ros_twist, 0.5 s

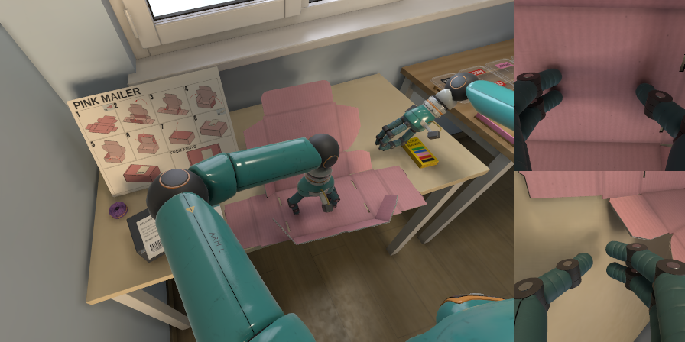R 638 -179 47, -2 67 -75, -5 74 67, 12, tips 0 -15 146, 12 14 147, -12 14 146. L 486 94 19, 1 -1 -100, -2 100 -1, 71, tips 0 44 146, 12 -43 146, -12 -44 147. Base. Camera 140 255 657, 62 -4 -78, -16 -98 -8

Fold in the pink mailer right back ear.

right_twist: {linear: {x: 0.060, y: 0.024, z: -0.017}, angular: {x: 0.11, y: 0.00, z: 0.01}}
right_gripper: {position: 0.012}
right_thumb: {thumb_x: 0.000, thumb_y: 0.000, thumb_z: 0.000}
right_index: {index_x: 0.000, index_y: 0.000, index_z: 0.000}
right_middle: {middle_x: 0.000, middle_y: 0.000, middle_z: 0.000}
left_twist: {linear: {x: 0.000, y: 0.000, z: 0.000}, angular: {x: 0.00, y: 0.00, z: 0.00}}
left_gripper: {position: 0.072}
left_thumb: {thumb_x: 0.000, thumb_y: 0.000, thumb_z: 0.000}
left_index: {index_x: 0.000, index_y: 0.000, index_z: 0.000}
left_middle: {middle_x: 0.000, middle_y: 0.000, middle_z: 0.000}
cmd_vel: {linear: {x: 0.000, y: 0.000}, angular: {z: 0.000}}
